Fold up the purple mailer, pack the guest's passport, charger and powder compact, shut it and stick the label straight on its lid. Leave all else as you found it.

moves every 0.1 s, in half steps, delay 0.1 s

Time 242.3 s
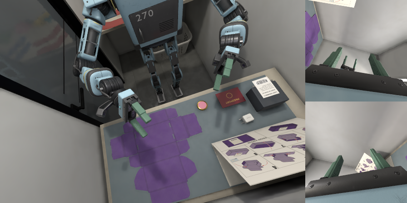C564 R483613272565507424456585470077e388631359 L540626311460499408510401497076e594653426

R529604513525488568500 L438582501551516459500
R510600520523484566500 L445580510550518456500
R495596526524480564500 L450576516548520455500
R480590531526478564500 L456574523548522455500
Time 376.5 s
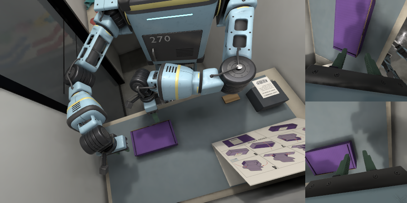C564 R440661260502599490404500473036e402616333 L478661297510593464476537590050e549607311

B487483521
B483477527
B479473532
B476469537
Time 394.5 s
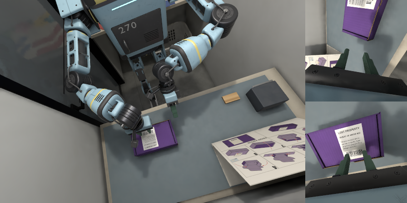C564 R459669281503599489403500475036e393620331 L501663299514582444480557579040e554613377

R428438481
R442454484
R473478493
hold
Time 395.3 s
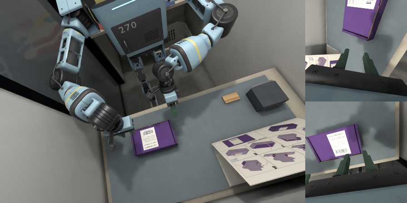C564 R446658278503599490403500475036e385616331 L501663300514582445480557580040e553613377

hold
hold
hold
R500500500
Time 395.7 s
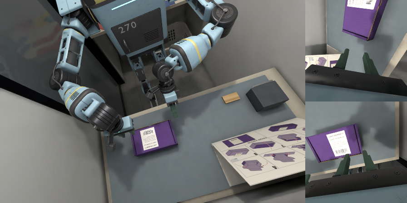C564 R446658278503599490403500476036e385616331 L500663300514582445480557579040e553613377

hold
hold
hold
hold
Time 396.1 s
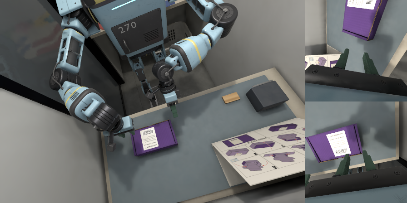C564 R446658278503599490403500476036e385616331 L500663300514582445480557579040e553613377

done
